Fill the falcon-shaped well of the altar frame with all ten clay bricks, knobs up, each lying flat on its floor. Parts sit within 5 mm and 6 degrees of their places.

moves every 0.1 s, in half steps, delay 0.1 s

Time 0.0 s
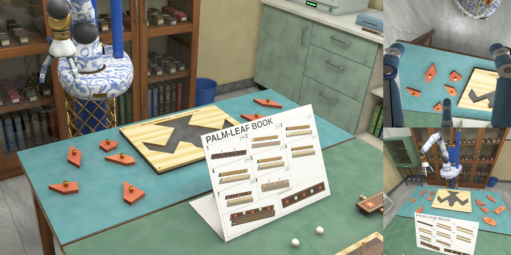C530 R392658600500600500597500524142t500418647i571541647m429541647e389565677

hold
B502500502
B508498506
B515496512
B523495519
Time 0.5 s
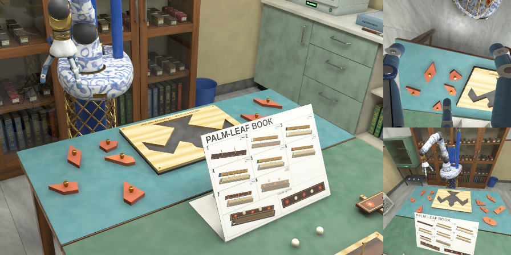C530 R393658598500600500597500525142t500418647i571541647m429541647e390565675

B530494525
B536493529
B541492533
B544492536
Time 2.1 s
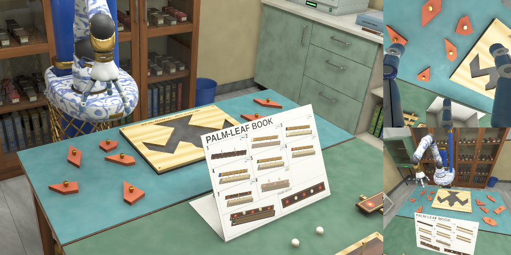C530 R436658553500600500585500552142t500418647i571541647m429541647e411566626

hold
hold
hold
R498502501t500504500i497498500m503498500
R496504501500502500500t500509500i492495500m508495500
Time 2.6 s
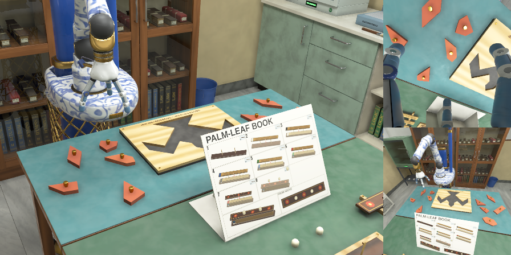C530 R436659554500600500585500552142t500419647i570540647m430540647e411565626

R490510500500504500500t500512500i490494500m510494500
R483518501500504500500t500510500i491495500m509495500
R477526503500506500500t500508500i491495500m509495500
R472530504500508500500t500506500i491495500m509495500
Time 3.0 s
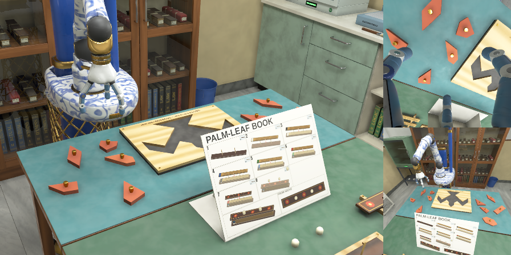C530 R434661554500600501587500550122t500431647i560534647m440534647e410566626

R471532502500508500500t500505500i491495500m509495500
R471532502500508500500t500506500i491495500m509495500
R471532502500510500500t500507500i491495500m509495500
R471532502500510500500t500507500i490495500m510495500
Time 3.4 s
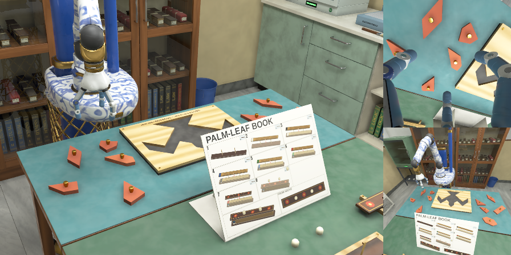C530 R427669555500600501590499544098t500440647i548528647m452528647e410566624

R471532502498508501500t500508500i490495500m510494500
R471532502498508501500t500508500i490494500m510494500
R470530503500508500500t500508500i490494500m510494500
R471530502500508500500t500508500i490493500m511494500
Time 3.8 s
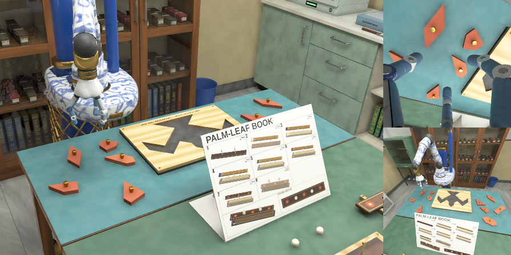C530 R422675555500600500592500539077t500448647i538522647m462522647e409566623

R472532504500508500500t500509500i489493500m511494500
R472532504500510500500t500512500i489493500m511493500
R471532502498510501500t500512500i490495500m507496500
R471532502498508501500t500513499i494497499m505497499
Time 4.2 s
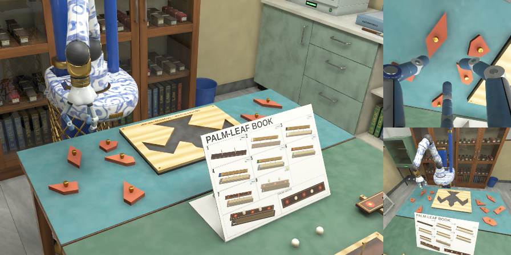C530 R415683555500600500595500532047t500462647i525514647m475514647e408568619

R471532502500508500500t500513499m504498499
R470532503500508500500t500503499i495497498m505497498
R472534504500508500500t500507497i488493495m513492495
R474536502500508500500t500503500i500500501m501500500
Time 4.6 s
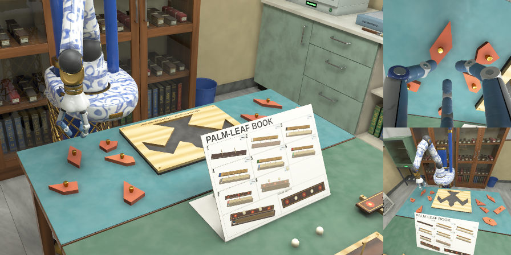C530 R409689556500600500596500527035t500471646i520512646m479512646e407569616

R478534502500506500500t500504499i497498499m503498499
R483530501498506501500t500510498i491495496m509495496
R491522502t500501501i504502501m496502502
R496514501t500501500i499500500m501500500
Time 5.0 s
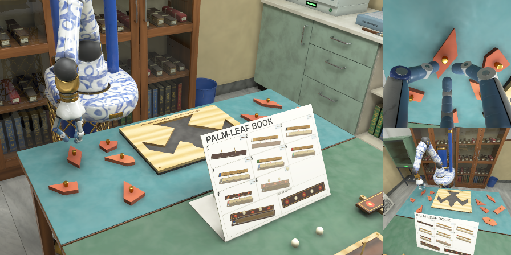C530 R405696556500600500597500523017t500479644i512507643m487507643e406571612

Rt500496503i509505504m491505504
Rt500498501
hold
hold
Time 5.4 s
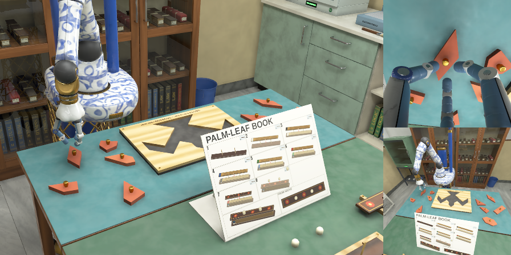C530 R405697556500600500597500523030t500476646i519511646m480511646e406572610

R500512497t500505500i496498500m504498500
R498526494t500504500
R498536494502500499500t500504500i495497500m505497500
R499538496t500505500i495497500m505497500
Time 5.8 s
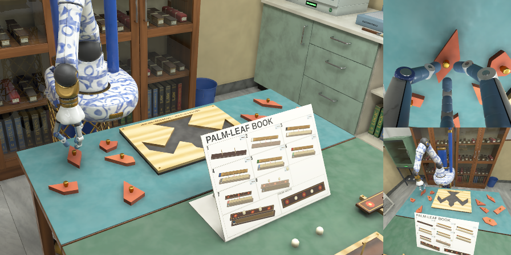C530 R405700556500600500597500523024t500480646i517510647m483510647e407573608

R500534497i495497500m504497500
R500526497t500504500i495497500m505497500
R500516500t500505500i495497500m505497500
R500508500i499499500m505497500
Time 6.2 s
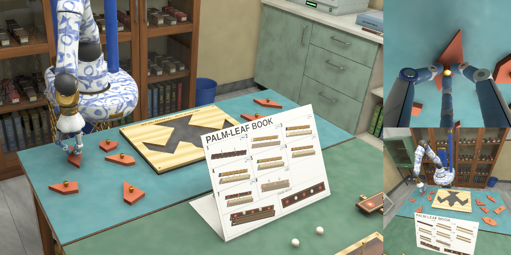C530 R405707555500600501597500523014t500484646i512507647m487507647e406576602

Rt500502500m501500499
Rt500506497i490494494m510494494
Rt500513492i480489487m518489487
Rt500518489i474485481m525486482
Ri476486483
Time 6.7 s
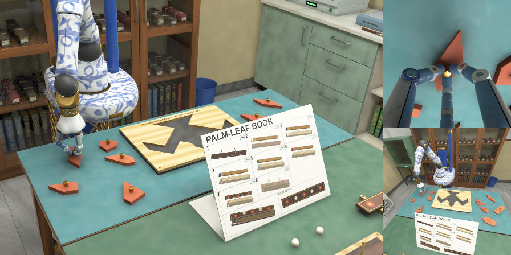C530 R405708555500600500597500523009t500487646i510506646m489506646e406577602

Rm524487483
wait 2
R500488500
R500476500
R500462503
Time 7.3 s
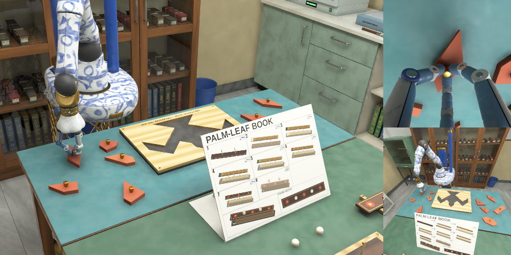C530 R405706555500600500597500523008t500487646i510506646m489506646e406577602

R502452503
R514448505500502500500
R531452507500504500500
R557466514501506502500
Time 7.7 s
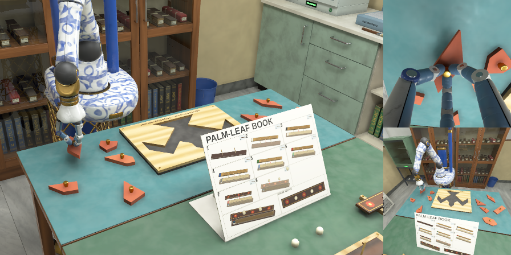C530 R407697556500600500598500522008t500487646i510506646m490506646e406572609

R580480521503510500500
R596492526503512500500
R605498527503512500500
R608500528503512500500
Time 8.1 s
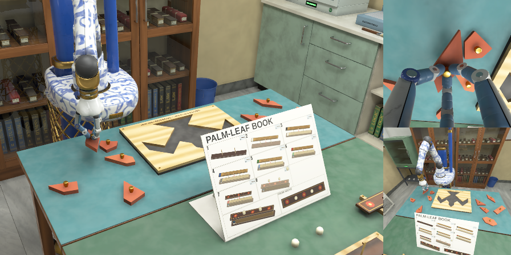C530 R427693561499600501599501514008t500487646i510506646m490506646e414570615

R608500528503514500500
R605498527502514499500
R606498529502514499500
R606498529501512502500i476488483e552510508
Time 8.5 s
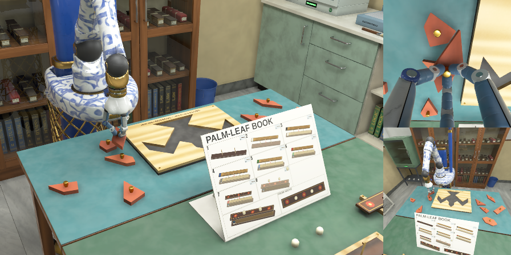C530 R449693567499600503600501504008t500487646i510506646m490506646e423571616

R606500529501512502500e555514508
R608500528502512499500
R605500527502514499500
R602502527503514500500
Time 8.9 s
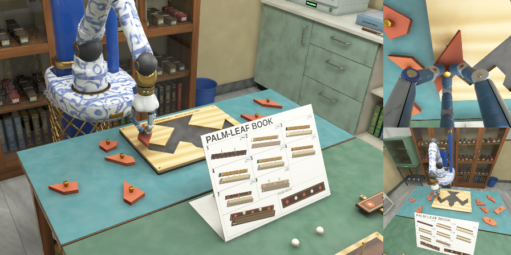C530 R469693572498600504600502496008t500487646i510506646m489506646e431574617

R598508525503512500500
R579514520500508500500
R555518515500506500500
R529520508
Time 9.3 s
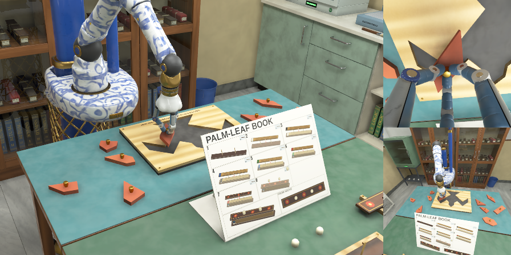C530 R487695577497600505599504488008t500487646i510506646m489506646e442579617

R512520503500502497500
R503514500
R500508500
R499504498
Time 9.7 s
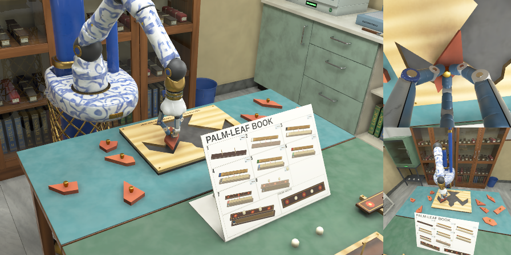C530 R490699578497600505599503487008t500487646i510506646m489506646e445582616

hold
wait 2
R500500500
R502504499
R503506498500502500500
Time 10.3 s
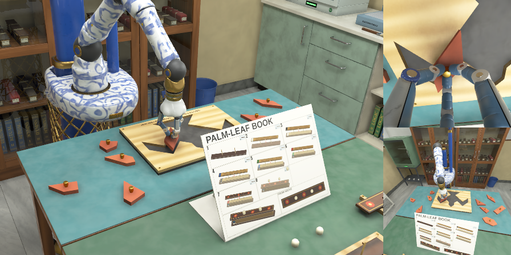C530 R490700578498600505599503487008t500487646i510506646m489506646e446582616

R503506498
R502504499
R500504500502500499500
hold
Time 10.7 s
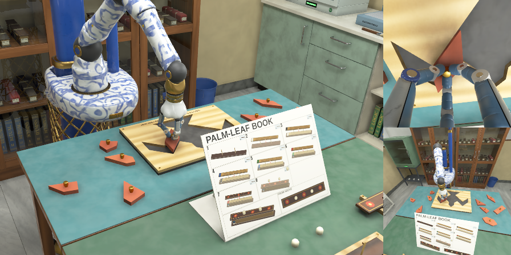C530 R490701577498600505599503486008t500487646i510506646m489506646e446583615

R500502500
R501504502
R503504500
R503504500
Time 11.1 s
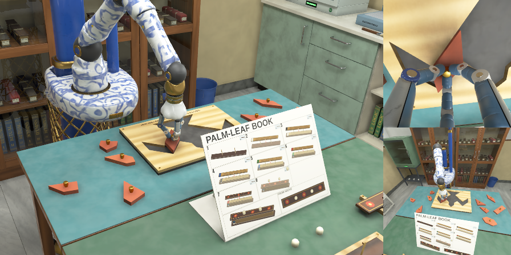C530 R490702577498600506599503486008t500487646i510506646m489506646e447583615

hold
R498504501
R498504501497500500500
R498506501496500498500
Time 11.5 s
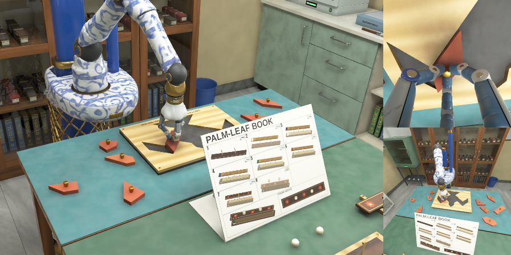C530 R491703577498600506599503486008t500487646i510506646m489506646e447584614

R498506504495500496500
R497506502495500496500
R498506501495500496500
R498504501496500498500
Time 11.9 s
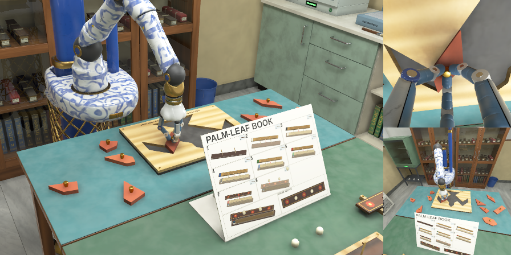C530 R490705578500600502599500486008t500487646i510506646m489506646e447583615

hold
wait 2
Rt500509496i488493493m512493493
Rt500501500i499500500m501500500
Rt500499500i501500500m499500500
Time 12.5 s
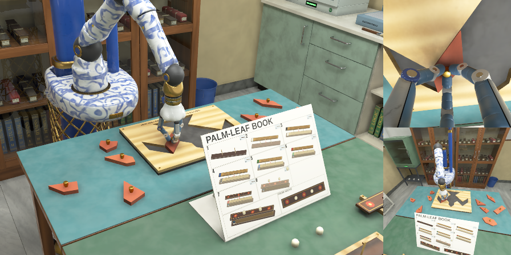C530 R490705578501600501599499486011t500486646i511507647m488507647e447583616

Rt500498500i501501500m499501500
Rt500498499i501501499m499501499
Rt500498499i502501499m498501499
R500500500t500491500i509505499m491505499
Rt500492501i509505500m492505500
Ri507504501
hold
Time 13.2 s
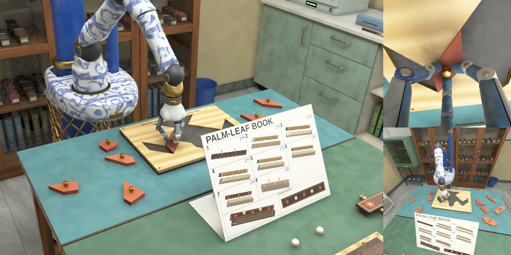C530 R490705578501600501599499486029t500477646i519511646m481511646e447583616

R500498500t500499500
R500494500
R500484500
R500474500
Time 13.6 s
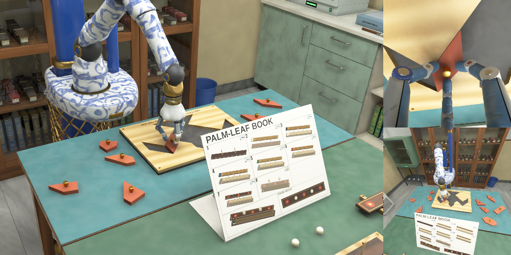C530 R490705578501600501599499486032t500476646i521512647m479512646e447583616

R496466501
R489462499500502500500
R469468499500504500500
R445476497500506500500
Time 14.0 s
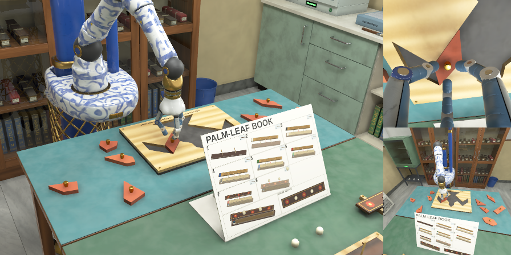C530 R489698578501600501599499485032t500476646i521512647m479512646e444580618

R422486497500508500500
R405494495501510502500
R397500494501510502500
R394500494500510503500
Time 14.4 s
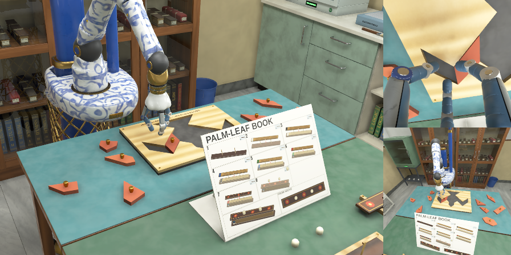C530 R472695577501600501598499479032t500476646i521512647m479512646e432573621

R395500495500510503500
R395500495500512503500
R395502495501512502500
R398504496501510502500
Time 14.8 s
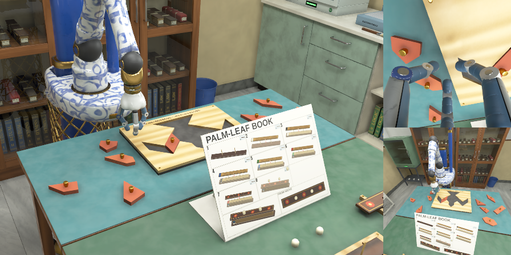C530 R450695576501600500596499471032t500476646i521512647m479512646e422569622

R411508496498510501500
R429512497498508501500
R453512498
R476510498501502502500
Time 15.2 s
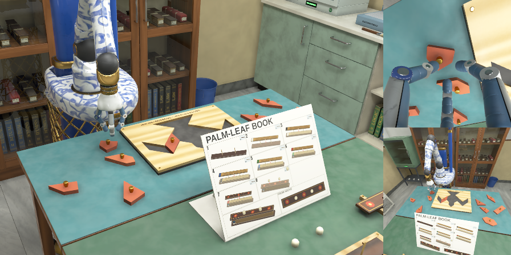C530 R434697575501600500594499466032t500476646i521512647m479512646e418568622

R492506499
hold
hold
hold
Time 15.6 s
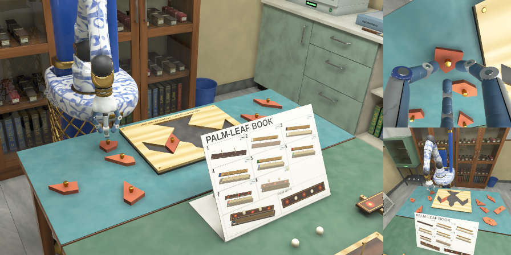C530 R431698575501600500594500465032t500476646i521512647m479512646e417568621

R502512499t500504500i495497499m503498500
R503522498
R503532498t500504500i495497500m503498500
R502534499t500504500i496498500m503498500
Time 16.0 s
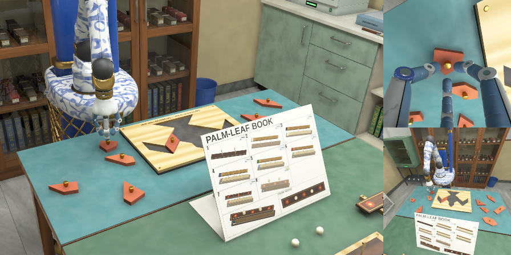C530 R431701575500600500594500465026t500479646i517510646m481511646e418569619

R500530500t500504500i497498500m503498500
R500522500t500504500i496497500m503498500
R500514500t500504500i496497500m504498500
Rt500504500i496498500m504498500
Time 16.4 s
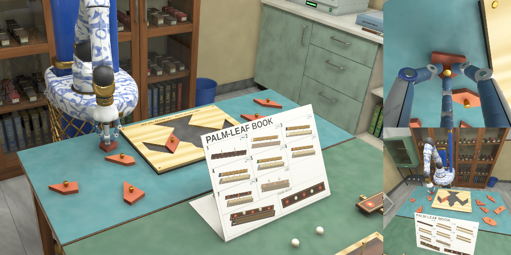C530 R431707575500600500594500465017t500484646i513508646m484509646e420572613

R500502500t500504500i498499500m504498500
Rt500504500i501500500m504498500
Rt500501500i499499500m500499500
Rt500507496i490494494m508495495
Rt500514492i480489488m517490489
hold
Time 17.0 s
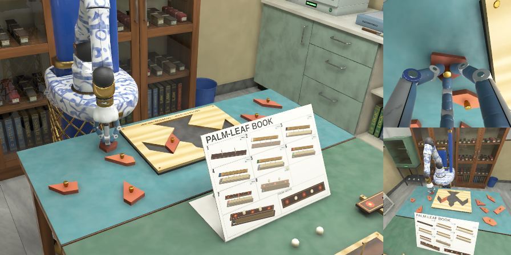C530 R431708575500600500594500465011t500487647i512507647m488507647e421572613

Rt500512493i483491489m516491490
Ri484491490
R500498500t500512494
R500488500
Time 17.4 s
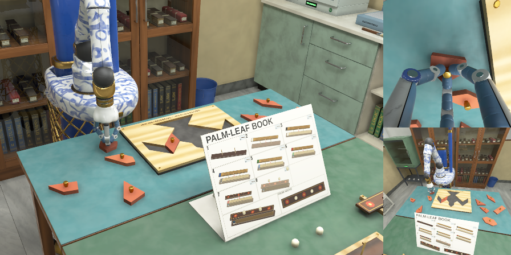C530 R431708575500600500594500465009t500488646i510506646m488507646e421573613

R500476500
R500462500
R503452500
R514450502500498500500t500514492i482490488m518490488
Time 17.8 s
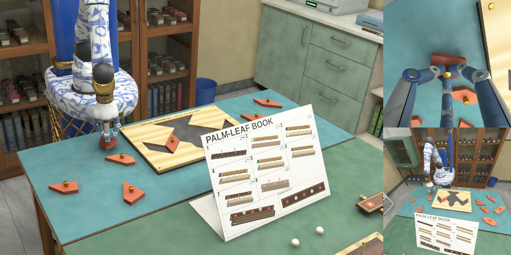C530 R431703574500600500594500465009t500488646i510506646m488507646e419570616

R532454503500494500500t500516491i480488486m520489486
R558468503500490500500t500517490i478487484m522487485
R581482503502486499500e529504508
R596492503502482499500
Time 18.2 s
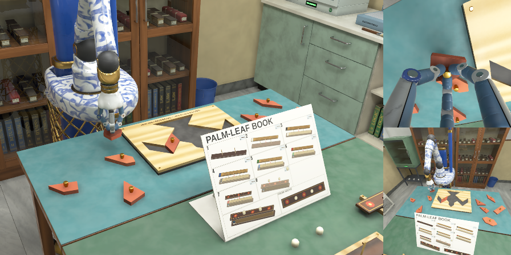C530 R440694575501600500595499470008t500488646i510506646m489507645e420568624

R606496503500480497500
R608498505500480497500
R609500504502480496500
R608500505501480494500
